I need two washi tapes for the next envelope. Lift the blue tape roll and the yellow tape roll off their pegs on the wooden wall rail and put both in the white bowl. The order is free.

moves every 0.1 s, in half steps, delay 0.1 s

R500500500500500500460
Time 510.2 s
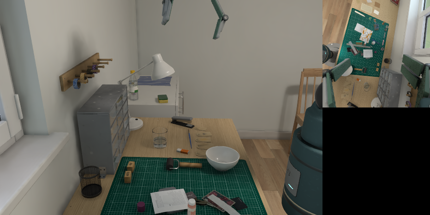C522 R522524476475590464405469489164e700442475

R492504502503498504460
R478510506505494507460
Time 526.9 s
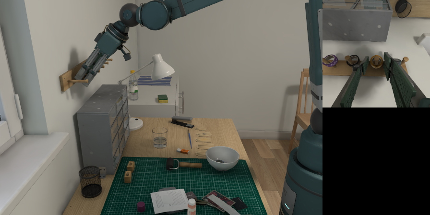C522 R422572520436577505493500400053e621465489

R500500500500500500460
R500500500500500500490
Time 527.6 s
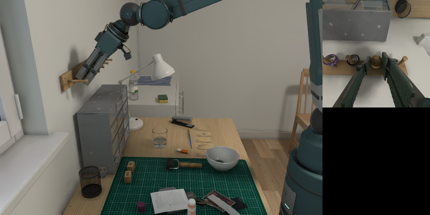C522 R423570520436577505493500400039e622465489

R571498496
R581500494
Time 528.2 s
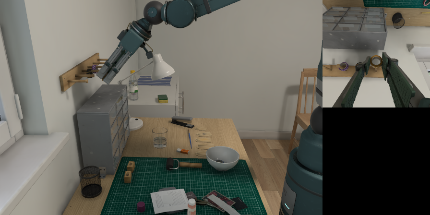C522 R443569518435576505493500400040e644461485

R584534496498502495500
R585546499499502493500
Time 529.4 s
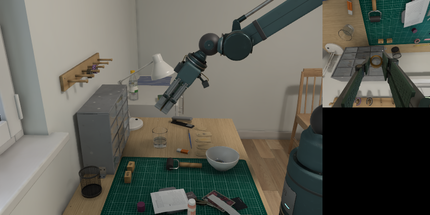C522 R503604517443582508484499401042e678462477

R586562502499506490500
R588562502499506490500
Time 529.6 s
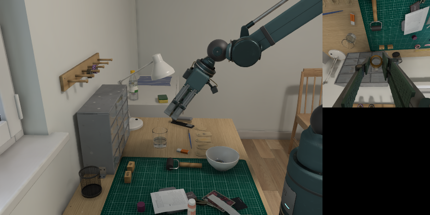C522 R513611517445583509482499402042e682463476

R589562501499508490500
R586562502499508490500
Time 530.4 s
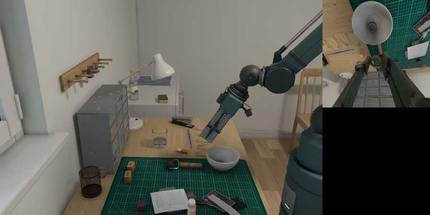C522 R549636517453587513472499404042e691465470

R563544502500508491500
R540530502499506493500
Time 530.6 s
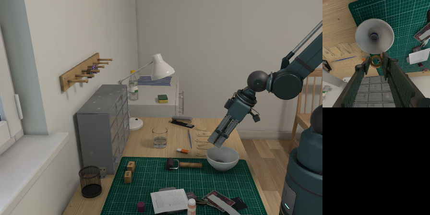C522 R560644518455588514468499405042e690465470

R522516501499504493500
R508506502
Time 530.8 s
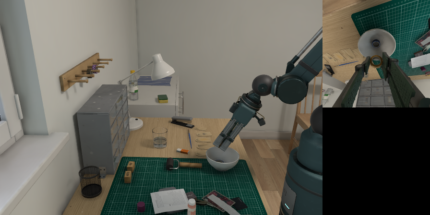C522 R565647518456589515466499406042e689465470

hold
hold
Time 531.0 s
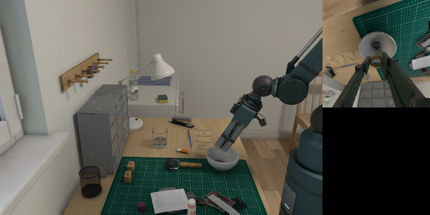C522 R567649518459590516465500406042e689465470

R498500499
hold
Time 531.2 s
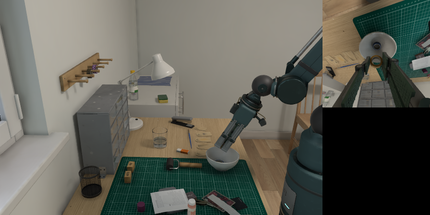C522 R566648518459590515465500406042e689465470

R500502500
R500508500497500496500
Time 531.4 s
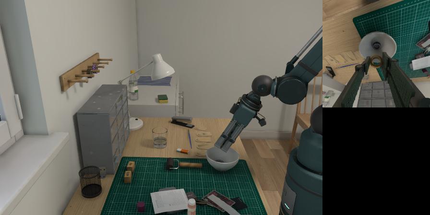C522 R566648518459590516465500406042e688465470

R499518502495500488500
R496530503493500480500
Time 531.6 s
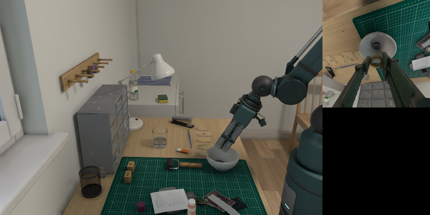C522 R566649518459590515465500406042e686464471

R495538502491500475500
R496542503490500472500
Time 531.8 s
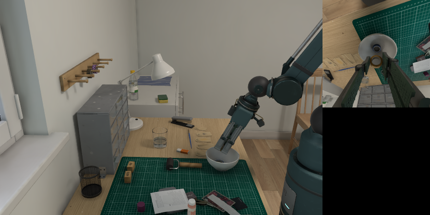C522 R566652518465593513465500406042e677462475

R497542501489500471500
R496540500489502471500
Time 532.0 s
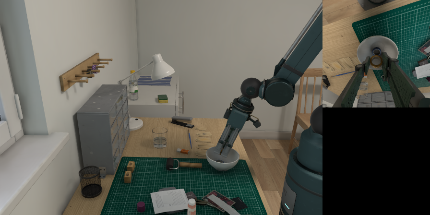C522 R566657518473596510465500406042e664461480

R496536503490502472500
R497526501493500480500
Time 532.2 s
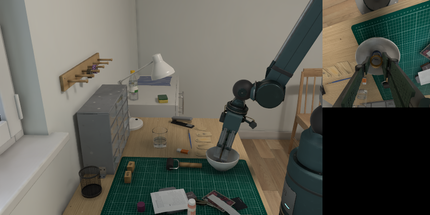C522 R565662518483598506465500406042e651461485

R497514501495500488500
R500506500497500494500
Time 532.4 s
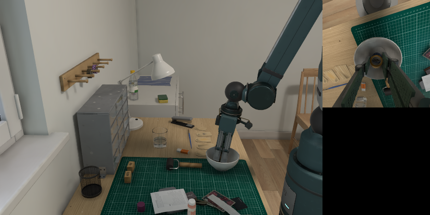C522 R565665518490599504465500406042e641462489

R500502500499500497500
R500500500
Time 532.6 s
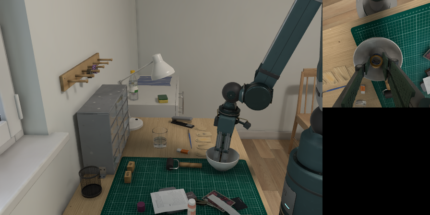C522 R565666518493600502465500406042e638462490

hold
R500500500500500500515
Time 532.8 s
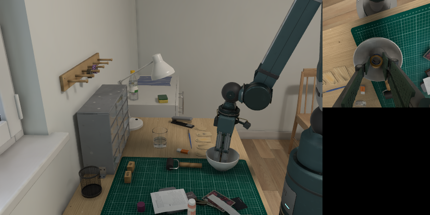C522 R565666518493600503465500406042e638462490

R500500500
hold
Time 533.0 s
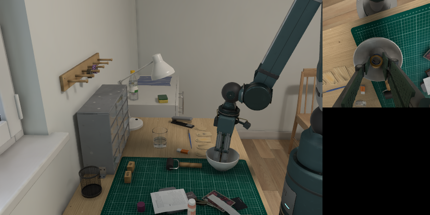C522 R565666518493600503465500406042e638462490

hold
hold
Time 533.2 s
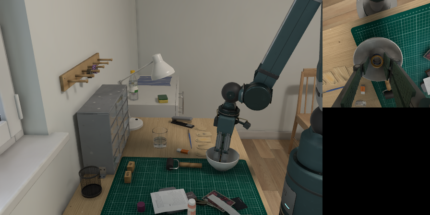C522 R565666518493600503465500406051e638462490

hold
R500498500
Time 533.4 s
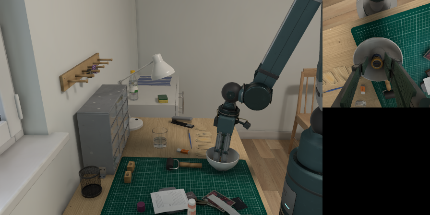C522 R565666518493600503465500406057e638462490

R500488500
R500474500
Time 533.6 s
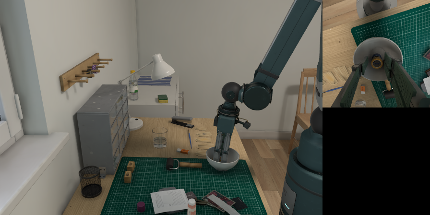C522 R565665518493600503465500406057e638462490

R501456498
R500440500501500503500
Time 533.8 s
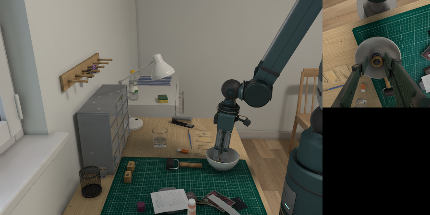C522 R565663518494600503465500406057e643461488

R499432502502500505500
R494434503503500511500
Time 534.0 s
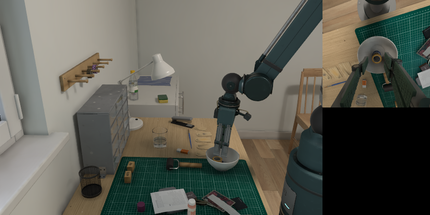C522 R565654518493600503465500406057e655461483

R489436503506500515500
R488436505508500518500
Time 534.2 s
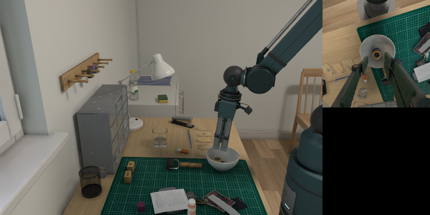C522 R564647519490599504465500406057e667461478

R483436506510500524500
R480438507510502528500
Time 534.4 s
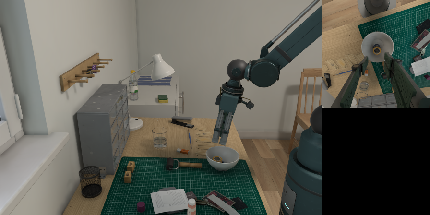C522 R562639519484598506465500406057e680463473

R480444507510502531500
R483452506510500528500
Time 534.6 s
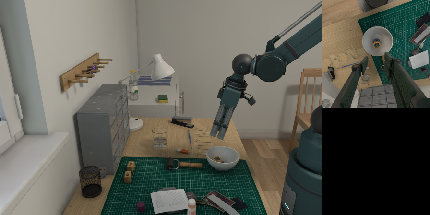C522 R560632520475596510464500407057e693466468

R486464504509500521500
R489478503506500515500
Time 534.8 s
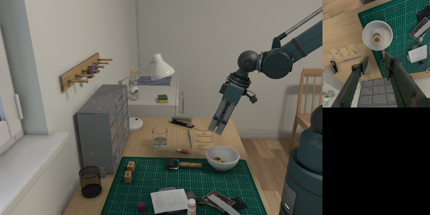C522 R559628521467594513464500407057e704469464

R494490503503500511500
R499498502502500505500
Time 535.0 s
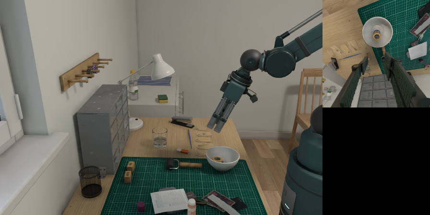C522 R558626521464592514464500407057e709471463

hold
hold
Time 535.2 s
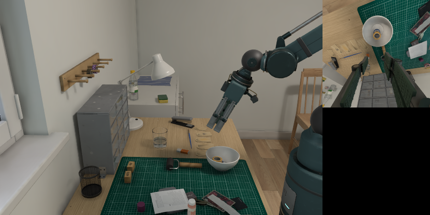C522 R558626521462591514464500407057e710472462

hold
hold
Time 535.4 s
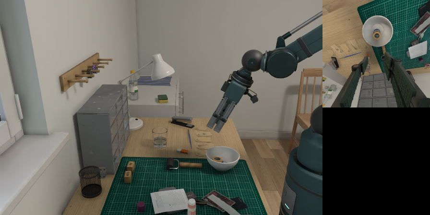C522 R558626521462591515464500407057e710472462

hold
hold
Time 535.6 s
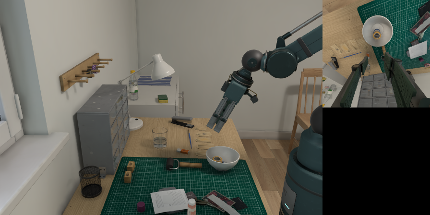C522 R558626521462591515464500407057e710472462

hold
hold
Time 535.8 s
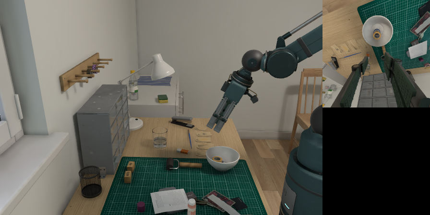C522 R558626521462591515464500407057e710472462

done
